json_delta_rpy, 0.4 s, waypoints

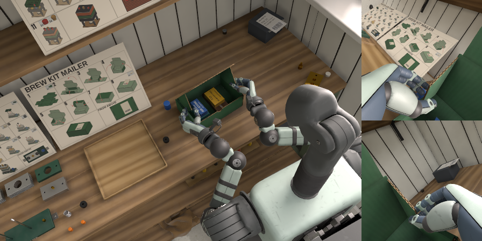R 570 -104 967, 85 52 -13, 52 -85 0, 2, tips 13 31 105, 18 46 106, 3 45 106, -10 45 102. L 544 100 963, 90 -40 -15, -41 -91 -2, 19, tips 13 -24 105, 18 -56 106, 3 -55 106, -11 -55 102. Base. Camera -107 309 2030, 50 -13 -85, -44 -89 -13

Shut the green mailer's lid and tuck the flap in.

{"right": {"position": {"x": -0.8, "y": 0.7, "z": -0.7}, "rotation": {"roll": 0.0, "pitch": 0.1, "yaw": 0.1}, "grip": 0.00, "thumb": {"thumb_x": -0.2, "thumb_y": 7.0, "thumb_z": -2.0}, "index": {"index_x": -0.5, "index_y": -5.8, "index_z": -2.0}, "middle": {"middle_x": 0.3, "middle_y": -3.6, "middle_z": -1.6}, "ring": {"ring_x": 0.0, "ring_y": 0.1, "ring_z": 0.0}}, "left": {"position": {"x": -27.3, "y": 34.2, "z": 26.6}, "rotation": {"roll": 1.8, "pitch": 0.5, "yaw": -2.0}, "grip": 0.31, "thumb": {"thumb_x": -0.1, "thumb_y": 4.3, "thumb_z": 0.0}, "index": {"index_x": 0.0, "index_y": -3.7, "index_z": -0.3}, "middle": {"middle_x": 0.0, "middle_y": -4.7, "middle_z": -0.6}, "ring": {"ring_x": 0.0, "ring_y": -5.5, "ring_z": 0.0}}}
